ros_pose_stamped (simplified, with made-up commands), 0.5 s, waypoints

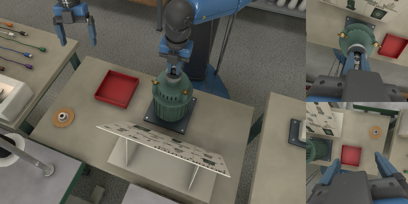R 434 -426 351, 34 6 -94, 17 -99 0, 94. L 447 -91 295, 0 0 -100, -8 -100 0, 18. Base. Camera 938 -45 914, -49 -13 -86, -20 98 -3
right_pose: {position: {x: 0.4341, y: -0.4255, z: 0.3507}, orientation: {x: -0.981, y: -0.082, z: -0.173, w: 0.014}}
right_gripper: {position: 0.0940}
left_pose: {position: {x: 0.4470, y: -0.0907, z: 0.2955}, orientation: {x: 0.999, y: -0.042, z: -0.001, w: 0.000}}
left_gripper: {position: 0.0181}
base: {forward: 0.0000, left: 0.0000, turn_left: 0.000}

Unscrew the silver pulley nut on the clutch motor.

right_pose: {position: {x: 0.4351, y: -0.4254, z: 0.3504}, orientation: {x: -0.982, y: -0.082, z: -0.172, w: 0.014}}
left_pose: {position: {x: 0.4481, y: -0.0904, z: 0.2953}, orientation: {x: 0.878, y: 0.478, z: -0.001, w: 0.001}}
left_gripper: {position: 0.0003}
base: {forward: 0.0001, left: 0.0001, turn_left: 0.000}
